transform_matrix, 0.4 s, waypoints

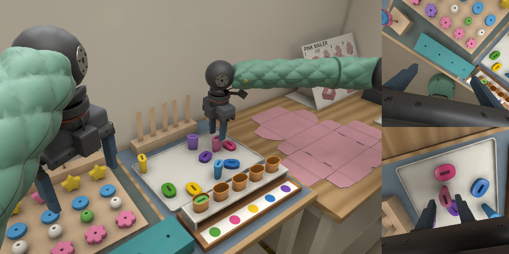R 867 -386 76, 0 0 -100, -92 40 0, 40. L 858 124 273, 0 0 -100, 0 -100 0, 110. Camera 519 323 601, 45 -71 -54, -85 -53 -1
right matrix: -0.398 -0.917 -0.002 0.867 -0.917 0.398 -0.002 -0.386 0.002 0.001 -1.000 0.076; gripper: 0.040
left matrix: 1.000 0.001 -0.002 0.858 0.001 -1.000 0.003 0.124 -0.002 -0.003 -1.000 0.273; gripper: 0.110

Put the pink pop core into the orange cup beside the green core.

right matrix: -0.400 -0.917 -0.001 0.867 -0.917 0.400 -0.003 -0.386 0.003 0.000 -1.000 0.066
left matrix: 1.000 0.001 -0.001 0.858 0.001 -1.000 0.002 0.124 -0.001 -0.002 -1.000 0.273
